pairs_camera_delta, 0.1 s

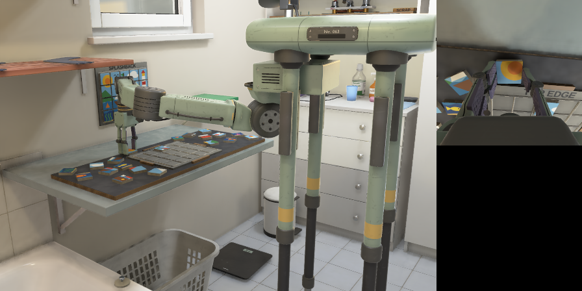R -350 10 1692, 1 97 26, 54 -23 81, 46. Base. Camera 490, -2 -96 -26

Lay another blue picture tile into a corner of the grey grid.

position x=+1 y=-17 z=-6 rotation rx=+0.0 ry=+2.4 rz=+0.7 grip=-8 | base forward=+0 left=+0 turn_left=+0.0
